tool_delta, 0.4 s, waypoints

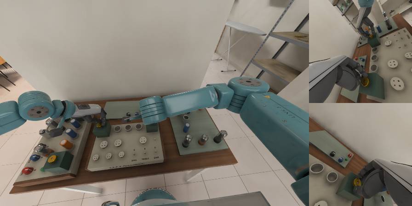R -14 423 292, 0 100 0, 7 0 100, 16, tips 12 29 124, 22 62 125, 4 59 124. L -255 419 270, 1 100 1, -71 2 -71, 0, tips 4 -51 118, 28 -54 125, 5 -56 126. Base. Head -6 47. Camera 550, 0 73 69, 100 0 0

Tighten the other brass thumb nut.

R501499500500500500484t513530488i499479491m501494497 L500502500t513487494i492517492m500514494 B500500500
